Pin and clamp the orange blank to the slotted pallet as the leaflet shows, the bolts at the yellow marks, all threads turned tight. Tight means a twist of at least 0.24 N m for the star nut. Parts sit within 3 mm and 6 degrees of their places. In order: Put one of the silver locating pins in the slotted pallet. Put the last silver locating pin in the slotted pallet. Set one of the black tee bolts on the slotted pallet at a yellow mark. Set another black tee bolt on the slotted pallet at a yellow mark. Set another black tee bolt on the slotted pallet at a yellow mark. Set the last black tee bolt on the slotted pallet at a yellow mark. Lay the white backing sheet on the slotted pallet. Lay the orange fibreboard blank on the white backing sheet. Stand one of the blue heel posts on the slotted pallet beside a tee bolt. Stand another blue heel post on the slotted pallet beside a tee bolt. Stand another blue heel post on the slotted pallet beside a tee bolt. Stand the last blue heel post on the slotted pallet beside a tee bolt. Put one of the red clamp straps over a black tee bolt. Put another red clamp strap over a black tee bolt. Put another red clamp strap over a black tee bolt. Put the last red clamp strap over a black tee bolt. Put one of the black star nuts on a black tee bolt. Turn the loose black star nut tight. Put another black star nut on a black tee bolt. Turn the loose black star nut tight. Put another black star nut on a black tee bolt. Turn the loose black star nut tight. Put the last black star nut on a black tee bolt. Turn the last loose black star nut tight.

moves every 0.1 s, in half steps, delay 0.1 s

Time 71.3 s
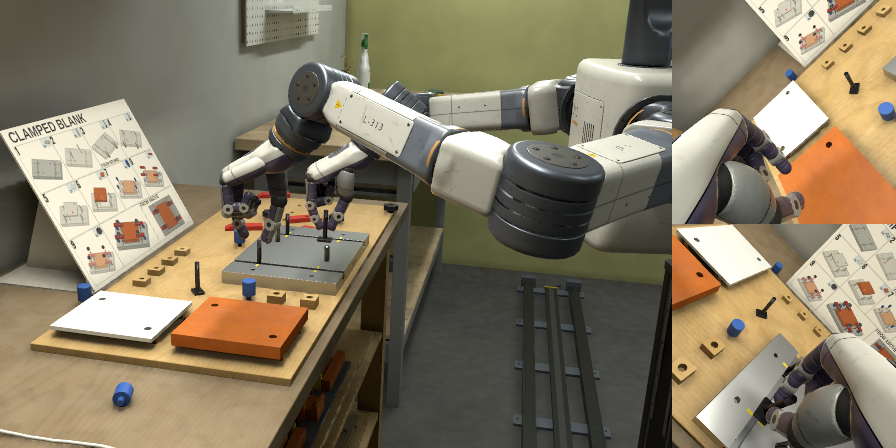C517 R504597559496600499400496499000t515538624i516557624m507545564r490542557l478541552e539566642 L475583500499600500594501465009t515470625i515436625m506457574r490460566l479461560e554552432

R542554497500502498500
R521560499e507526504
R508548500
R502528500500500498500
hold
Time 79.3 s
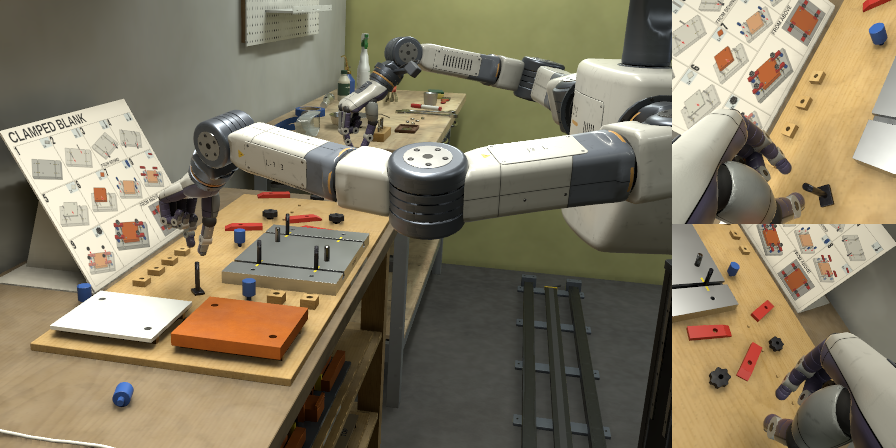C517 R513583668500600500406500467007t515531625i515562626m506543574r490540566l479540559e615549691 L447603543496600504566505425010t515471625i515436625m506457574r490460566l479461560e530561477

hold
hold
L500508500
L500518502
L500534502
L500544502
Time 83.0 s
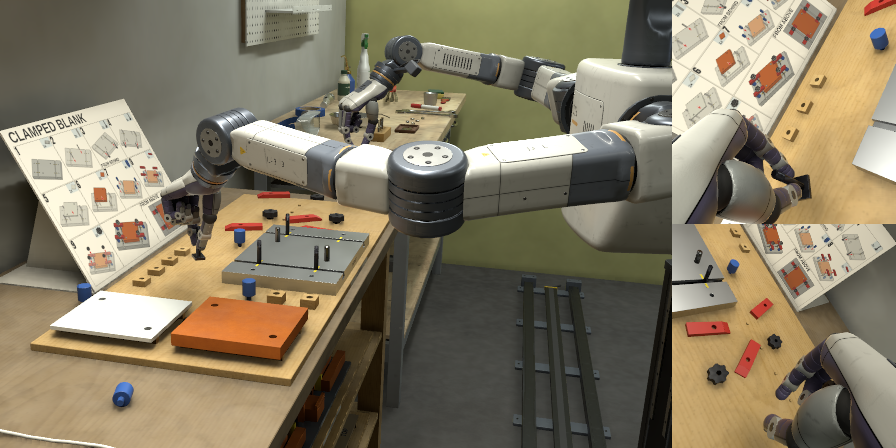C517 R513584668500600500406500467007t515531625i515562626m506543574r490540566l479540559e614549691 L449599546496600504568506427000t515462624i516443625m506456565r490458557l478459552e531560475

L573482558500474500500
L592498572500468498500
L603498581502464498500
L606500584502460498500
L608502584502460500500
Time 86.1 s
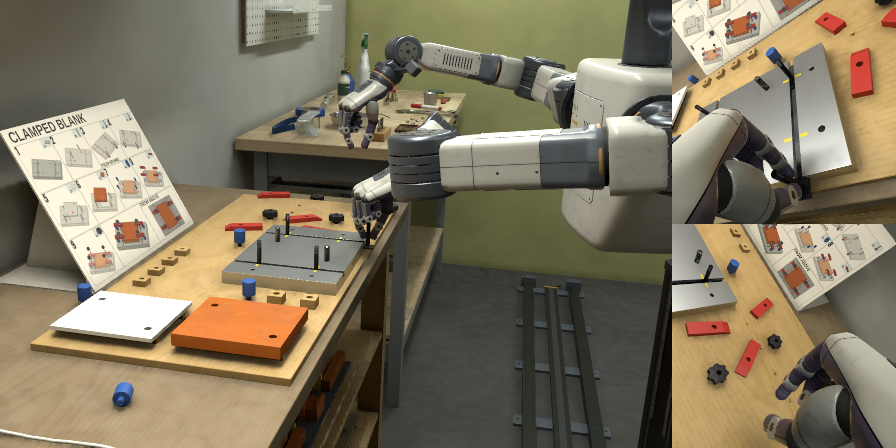C517 R513583668500600500406500467007t515531625i515562626m506543574r490540566l479540559e614549691 L518614601495600502600505508000t515462624i516443625m506456565r490458557l478459552e533563520

hold
hold
L496500501
L491500502
L491500502
L491500502t501495499i501504499
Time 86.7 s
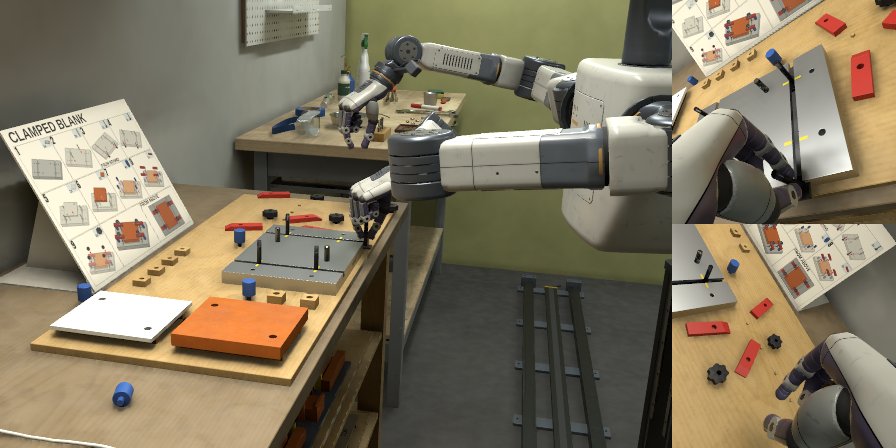C517 R513583668500600500406500467007t515531625i515562626m506543574r490540566l479540559e614549691 L516614602495600502600505508000t515462624i516443625m506456565r490458557l478459552e533563520

Lt500498500i500501500
Lt500501500i500499500
Lt500503500i499497500
Lt500505500i499496500
hold
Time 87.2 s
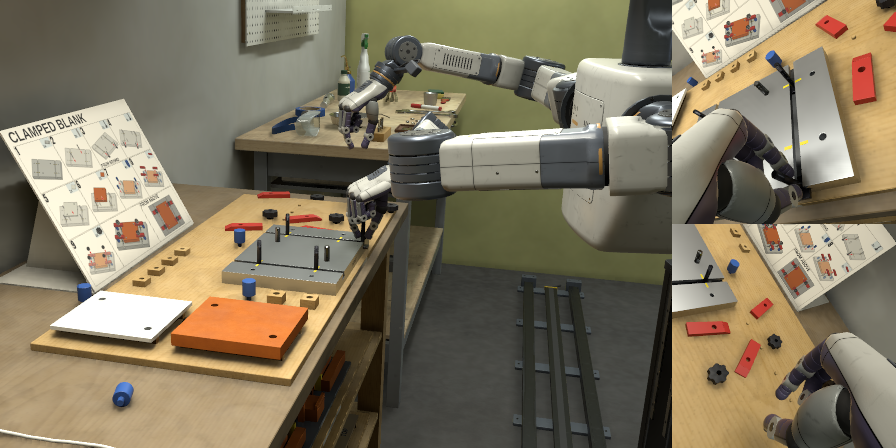C517 R513583668500600500406500467007t515531625i515562626m506543574r490540566l479540559e614549691 L516614602494600502600505508000t515464624i516441625m506456565r490458557l478459552e533563520

Lt500504500i500498500m500500502r500500502l500500502
Li500499500
Li500499500m500501507r500501506l501502505
Lt500501500l501502504
Lm500500504r500500504l500500503
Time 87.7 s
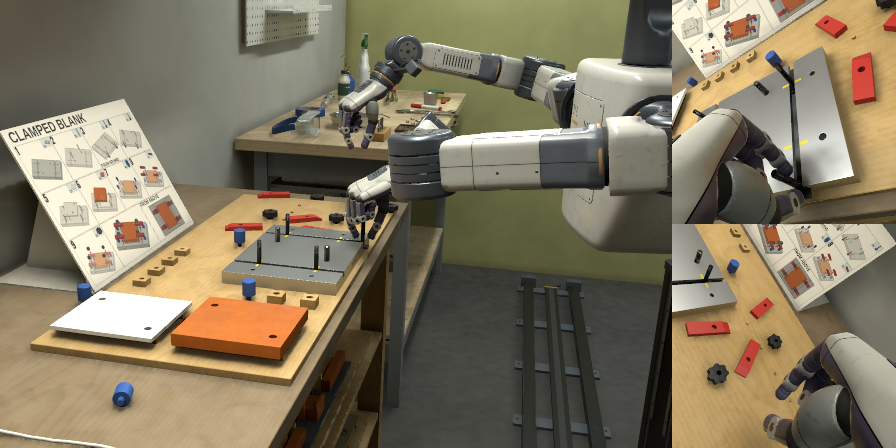C517 R513583668500600500406500467007t515531625i515562626m506543574r490540566l479540559e614549691 L516614602494600502600505508006t515468624i516438625m506457570r490459562l479461557e533563520

Lm500500502r500500502l500500502
Lm500500502r500500502l500500502
hold
Lm500499502
Lr500501501
L497500497
L491502494
L480504496
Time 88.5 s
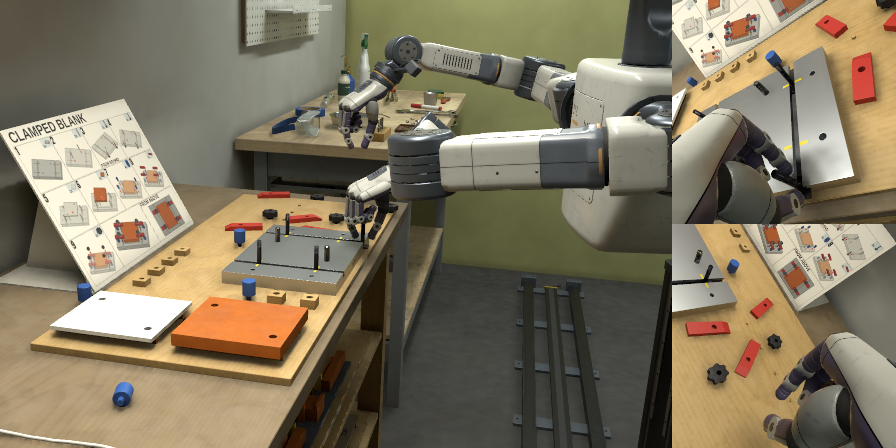C517 R513583668500600500406500467007t515531625i515562626m506543574r490540566l479540559e614549691 L515614601494600502600505508007t515469624i516438625m507456574r490460566l478461559e533563519

L467504503
L455502508
L452500512e501488506
L459500509e501488506
L472498506e501496504
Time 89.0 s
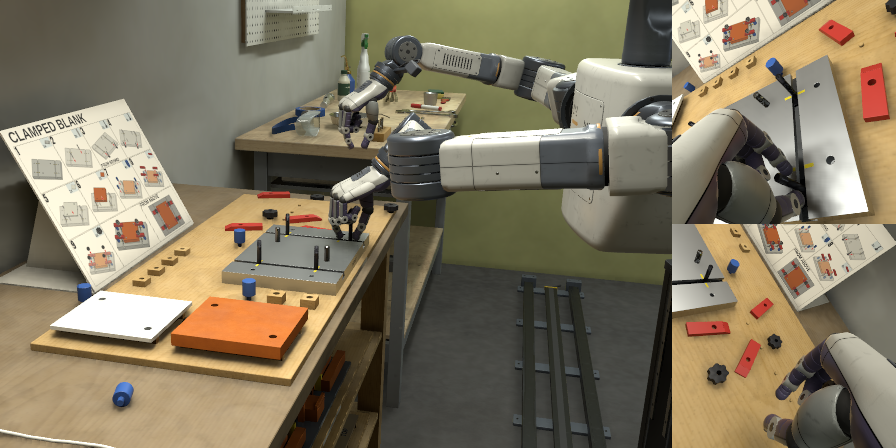C517 R513584668500600500406500467007t515531625i515562626m506543574r490540566l479540559e614549691 L506615603495600502600505508007t515469624i516438625m507456574r490460566l478461559e533561521

L487494503e501500504
L498488500e500498502
L504472499e498488500
L504454499e497476497
L502448500e497470497
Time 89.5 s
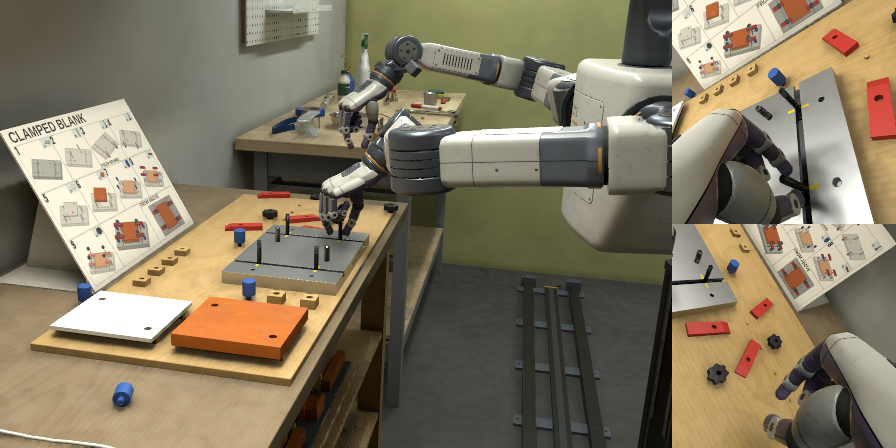C517 R513583668500600500406500467007t515531625i515562626m506543574r490540566l479540559e614549691 L504611603495600502600505508007t515469624i516438625m507456574r490460566l478461559e533559521

L502456498
L502474498
L500486500
hold
hold
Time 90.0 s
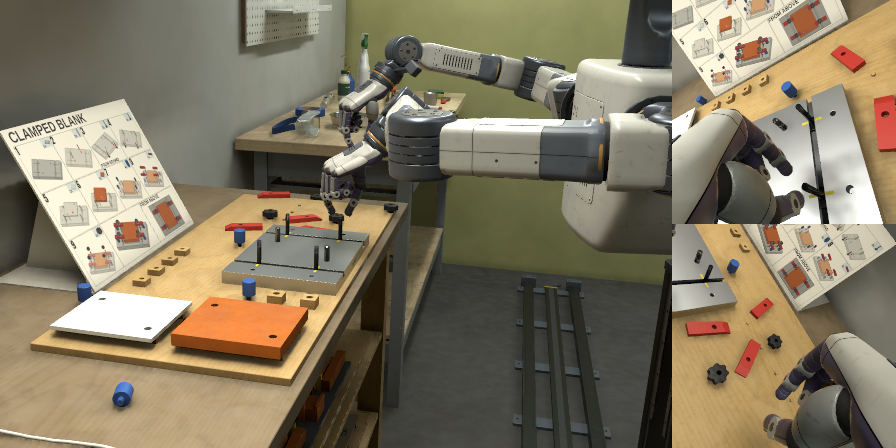C517 R513583668500600500406500467007t515531625i515562626m506543574r490540566l479540559e614549691 L504603603494600502600505508007t515469624i516438625m507456574r490460566l478461559e533555520

hold
Rt500489500i500511500 L500490500t500512500i499488500
Rt500480500i500520500 L498476500t500524500i499476500
L494466490t500534500i499466500
R498500498 L487466477500502500500t501529500i500469499
R494502488498500500500 L473478449500504500500t501521498
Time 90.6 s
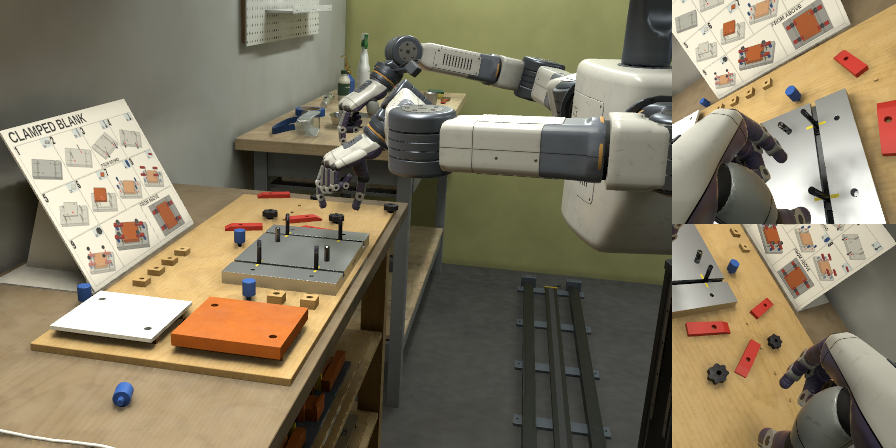C517 R513584669500600500406500467033t515514625i515581626m506543574r490540566l479540559e614549691 L503598602494600502600505508048t515496625i514409626m507456574r490460566l478461559e532553518

R485502474496502499500 L456492422500508500500t500510498e481494414
R471506448492506498500 L443502401502510498500e482496391
R458510423490510500500 L437506389502510498500
R447514400488512499500e431514495 L436506385500510498500
R439516388486512499500e415518487 L436506383500512500500
